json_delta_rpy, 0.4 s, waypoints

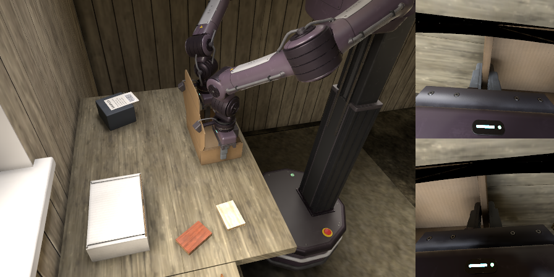R 451 -103 836, 0 2 -100, 3 -100 -2, 13. L 446 104 833, 0 1 -100, 3 -100 -1, 9. Base. Camera 686 805 1565, -19 -72 -67, -97 25 1

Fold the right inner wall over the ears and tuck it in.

{"right": {"position": {"x": 1.2, "y": -1.0, "z": -3.6}, "rotation": {"roll": -1.3, "pitch": 0.0, "yaw": 0.2}, "grip": 0.07}, "left": {"position": {"x": -0.5, "y": 0.2, "z": -11.9}, "rotation": {"roll": -0.3, "pitch": 0.1, "yaw": 0.1}, "grip": 0.06}}
